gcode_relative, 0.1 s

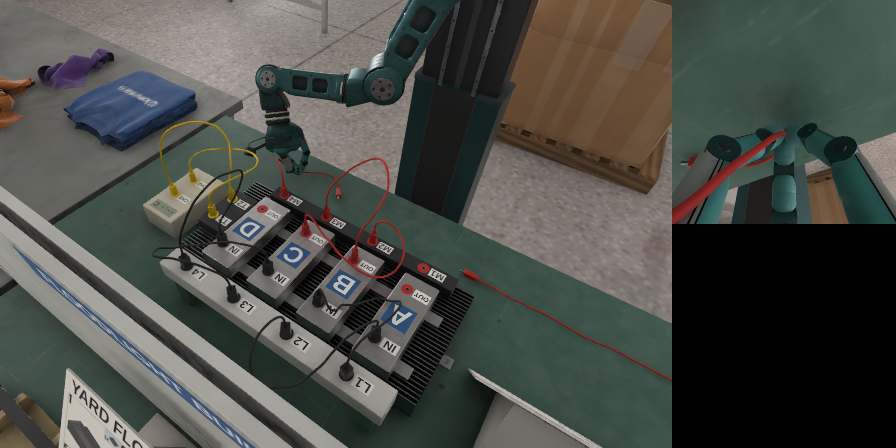R 229 -281 34, -26 15 -95, -87 -45 17, 0, tips 0 -8 154, 7 4 154, -4 2 153. Base. Camera 902 279 769, -57 -36 -74, -56 83 3

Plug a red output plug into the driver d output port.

G91 G1 X-0.6 Y-4.4 Z-1.1
